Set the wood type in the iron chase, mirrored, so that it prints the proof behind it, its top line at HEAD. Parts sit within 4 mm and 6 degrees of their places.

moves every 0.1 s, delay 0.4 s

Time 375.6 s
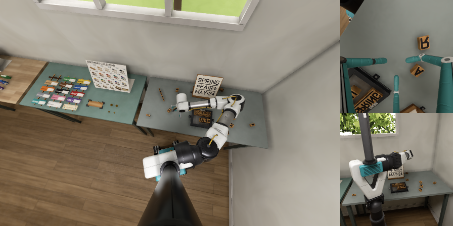C569 R516769354500600501475499597057t500465679i530517680m470517680e599668332

R482505505500482500500
R489504502500489501500
hold
R498500499
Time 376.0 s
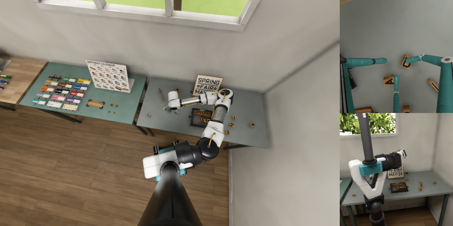C569 R502771358500600500433500574057t500465679i530517680m470517680e586668339

hold
hold
hold
hold
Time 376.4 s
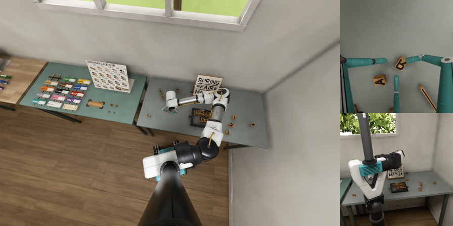C569 R499772359500600500426500567057t500465679i530517680m470517680e584669341

hold
R499508499500500499500
R498517500
R498522499e494509501
R499521499
R500515499
R500510499t500503493i497499493m502499493
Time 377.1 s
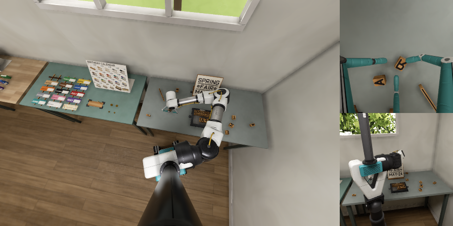C569 R499775359500600500426500567057t500465679i530517680m470517680e583671341

R499505499t500508488i492496488m507496487
Rt500501499i498499499m501499499
Rt500502500i497498500m503498500
R499499499t500503500i495497499m505497500
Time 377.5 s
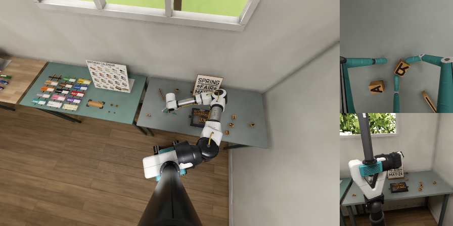C569 R499781359500600500426500567055t500466677i529517678m471517678e581673341

Rm506497497
hold
hold
hold
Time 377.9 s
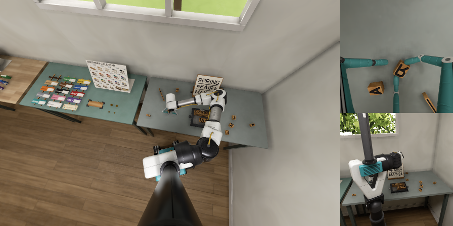C569 R499782359500600500426500567045t500472672i525514673m474514673e581674341

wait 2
R500496499
R500492499
R499484499
R500477498500499500500
R506473496500498500500
R515472494500497500500
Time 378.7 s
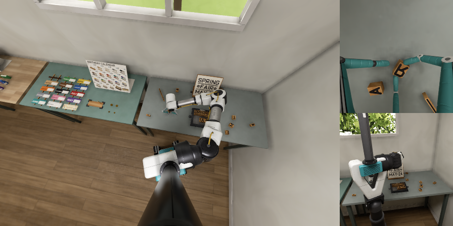C569 R499782359500600500426500567043t500473671i525513672m474513673e582673341

R527478490500494500500
R538485487500492500500e537486481
R549492483500489500500e547488472
R557496480500487500500e553488464
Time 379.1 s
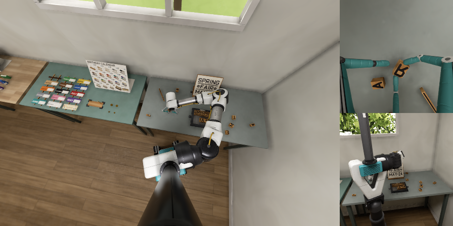C569 R501774359500600500425500566043t500473671i525513672m474513673e586669340

R562498478500486500500
R564499478500485500500
R564499478500485500500
R564500477500486500500
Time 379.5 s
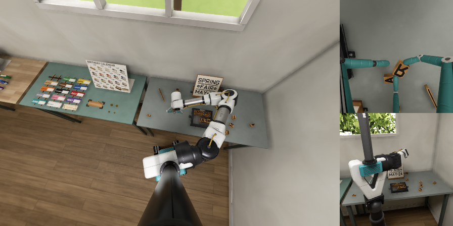C569 R515769354499600500418499557043t500473671i525513672m474513673e601665331

R563499477500486500500
R562500478500486500500
R558503480500487500500
R551507482500488499500
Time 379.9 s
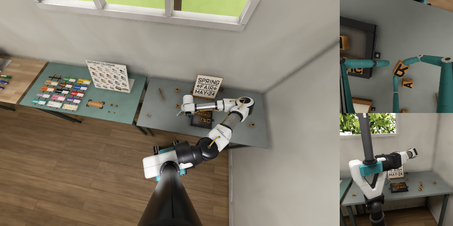C569 R537769347499600501409498541043t500473671i525513672m474513673e619662313

R541509485500490499500
R531509489500493499500
R520507493501495500500
R512504495
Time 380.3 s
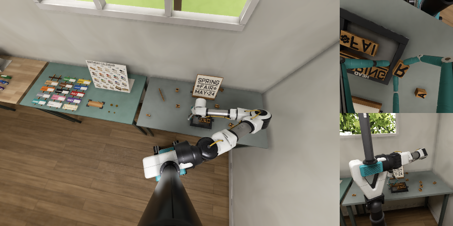C569 R559770341498600500403498526043t500473671i525513672m474513673e631659292

hold
hold
hold
R499499499
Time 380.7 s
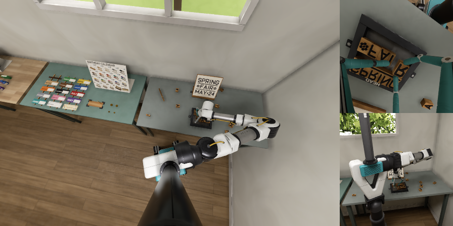C569 R570773337498600501401498517043t500473671i525513672m474513673e634658284

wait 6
R499501499499501500500
R498504499499502500500
R498508499
R499510499
R501508499
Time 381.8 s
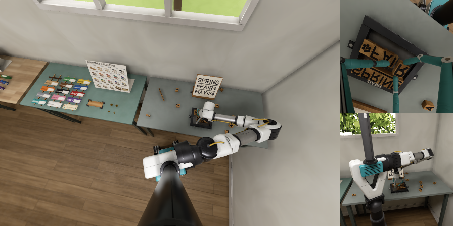C569 R571774337498600501401498517043t500473671i525513672m474513673e634658284

R502505498
R501503498
R501502498
R500501499
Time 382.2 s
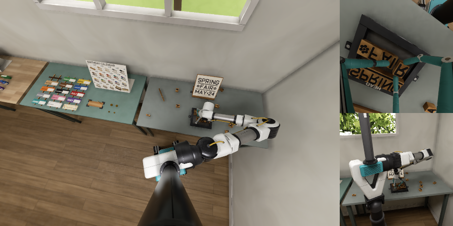C569 R571777337498600500402498518043t500473671i525513672m474513673e633659286

hold
hold
hold
hold
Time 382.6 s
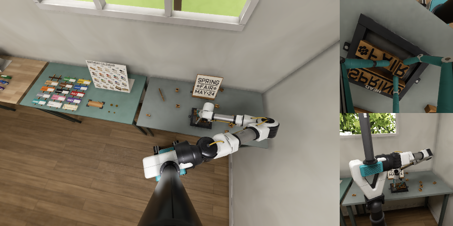C569 R571779337498600500402498518043t500474671i525513672m474513673e633659286

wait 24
R499498499t500498501i497500499m503500499
R499496499t500496502i500502501m500502500
R500493499t500494503i503504502m498503501
R500486499t500495503m498503501
R498480500t500495507i505504507m496503507
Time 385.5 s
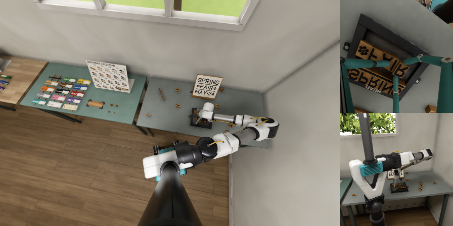C569 R571779337498600500402498518043t500474670i525513672m474513673e633659286

R494477506500500499500i503502506m497502506
R490480514
R483486528500499498500
R476493540500498497500e483502545
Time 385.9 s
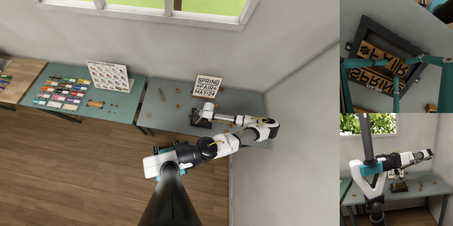C569 R572776337498600500402498519052t500467674i528516674m472516674e634658284

R469497552499498496500
R464498562499498496500
R461499566499498496500
R460499567500498496500e452502564
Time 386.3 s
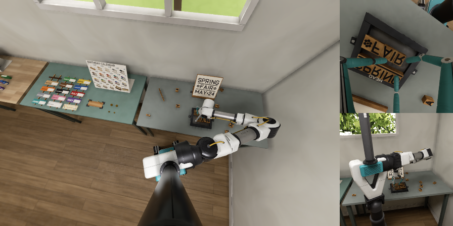C569 R568770344499600500402499518058t500465680i531518680m470518680e631659293

R460498567500498495500e447501560
R460497568501498495500e444500555
R460498567501498496500e439503551
R460498567501498496500e437505545
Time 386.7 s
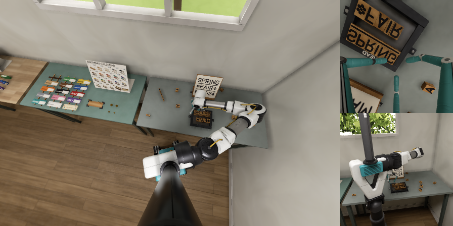C569 R556770365504600498401504515058t500465680i531518680m470518680e616660317

R460498567500498496500e432507540
R461499566500498496500e425511537
R464498561501498496500e426512530
R468499554501499496500e427513522
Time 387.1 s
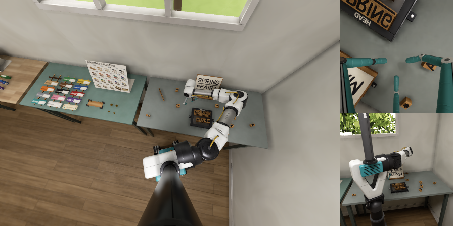C569 R542770389510599498401510513058t500465680i531518680m470518680e594660336

R474502543502499497500
R481504533501499498500
R488505521
R493503512501500499500
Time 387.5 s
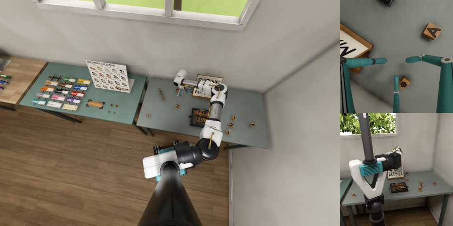C569 R529770412514599497402515510058t500465680i531518680m470518680e568664347

hold
hold
hold
R499498498
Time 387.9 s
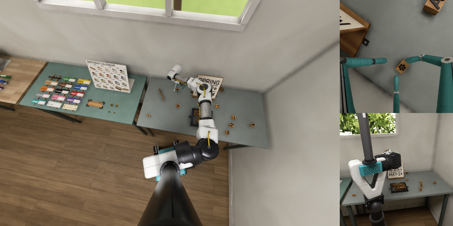C569 R524771424517599497402517509058t500465680i531518680m470518680e553669349

hold
hold
hold
R500507498501499500500
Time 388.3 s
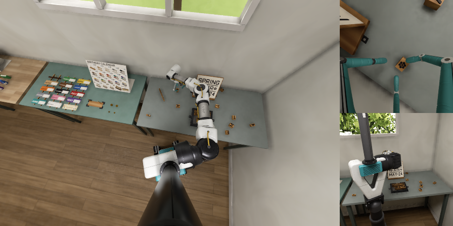C569 R523772425517598498402517510058t500465680i531518680m470518680e552669349

R500515497
R500521496
R500520497
R499514498
R500509498t500503492i497498492m503498492
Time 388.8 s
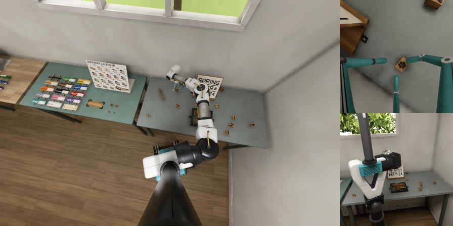C569 R523774425517599499402517509058t500465680i531518680m470518680e552670349

R500504498t500509488i492495488m508496488
R500502498t500502499i498499499m502499499
Rt500502501i497498500m503498500
Rt500502501i495498500m505497500
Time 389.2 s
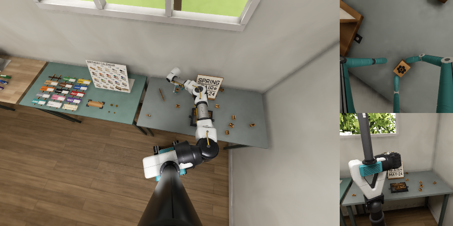C569 R523781425517599499402517509055t500466677i529517678m471517677e549674348

R499498498i494497497
Rt500502498i495498498m505498498
Rt500501499
hold
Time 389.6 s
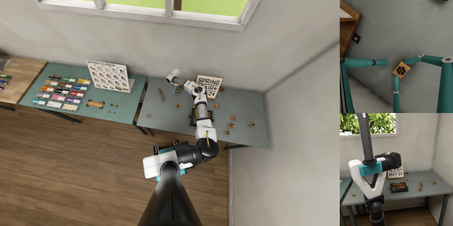C569 R523782425517599499402517509045t500472673i526514673m474514673e549675348

hold
hold
hold
hold
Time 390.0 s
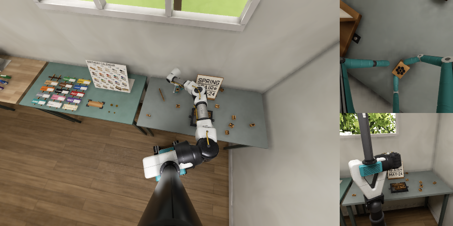C569 R523781425517599499402517509043t500474671i526513673m475513673e549675348

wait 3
R500495497
R500491497
R500483498
R500476498500501500500
R502472493500506500500e513483502
R504472486500513500500e518481502
R509478477500523500500e525482500
R512486469500532500500
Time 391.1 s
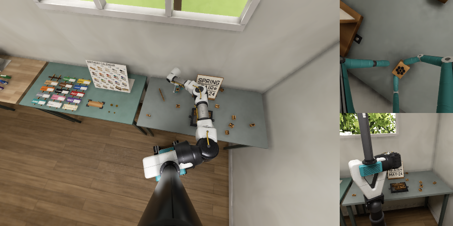C569 R523778424517598499402517509043t500474671i526513673m475513673e552672348

R516494460500542500500
R519497453499549500500
R521498449499553501500e551494484
R522498447500555501500e552492482
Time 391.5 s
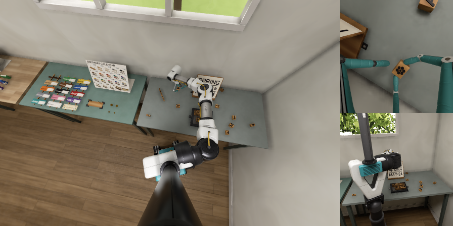C569 R525770419517599496405517528043t500474671i526513673m475513673e562665348

R522498447500556500500
R521498446499556500500
R521499446499556501500
R522499446499555501500
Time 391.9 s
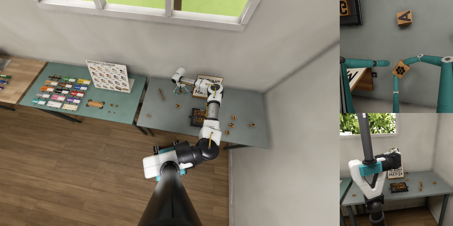C569 R532769403511599488437517576043t500474671i526513673m475513673e580662343

R522498446500555500500e553497459
R521498446500556500500e551497455
R521499445500556500500e549496451
R521499445499556501500
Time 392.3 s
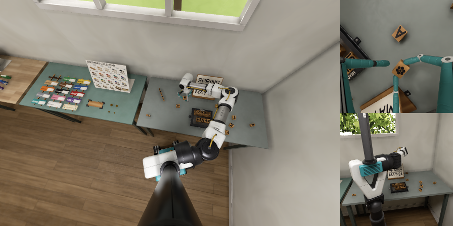C569 R539769384501599484500516599043t500474671i526513673m475513673e600661332

R521498445499555501500
R520499445499554500500
R518502449500551500500
R515506454500545500500
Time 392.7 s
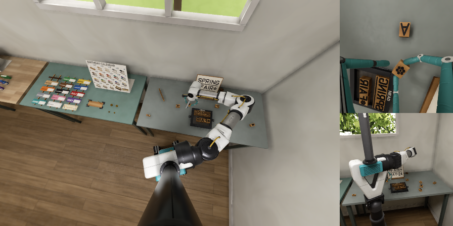C569 R546769365490599488562515577043t500474671i526513673m475513673e617659315

R512508463500536500500
R508508472499528500500
R505506482499519500500
R503504489500511500500
